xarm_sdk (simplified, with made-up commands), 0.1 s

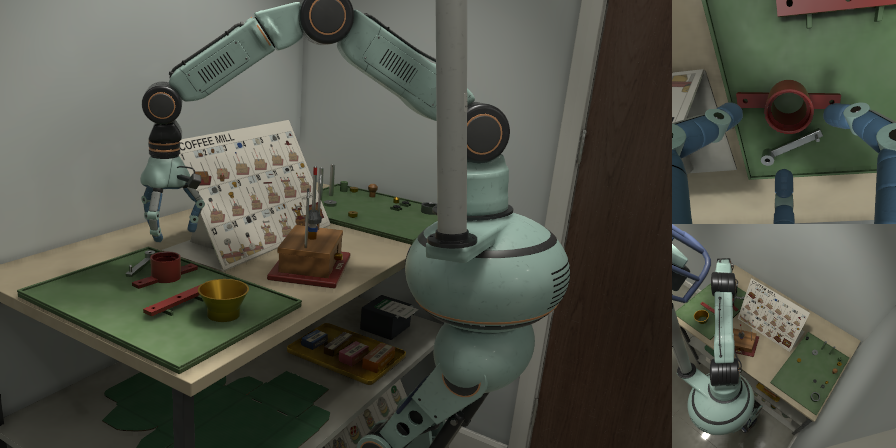R 436 410 118, -1 -1 -100, 57 82 -1, 76, tips 0 -47 146, 39 23 146, -40 23 146. Base. Camera -533 1267 563, 52 -79 -32, -82 -56 6
arm.set_servo_cartesian([435.8, 409.6, 118.4, -179.3, 0.0, 145.2])
arm.set_gripper_position(457)
arm.move_thumb(0.0, -47.1, 146.4)
arm.move_index(39.5, 22.8, 146.2)
arm.move_middle(-39.6, 23.0, 146.2)
base.move(0.0, 0.0, 0.0)

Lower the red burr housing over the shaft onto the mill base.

arm.set_servo_cartesian([439.6, 413.1, 102.5, -179.8, 0.1, 144.9])
arm.set_gripper_position(466)
arm.move_thumb(0.0, -47.6, 146.6)
arm.move_index(40.5, 23.4, 146.2)
arm.move_middle(-40.7, 23.4, 146.2)
base.move(-0.1, 0.3, 0.0)
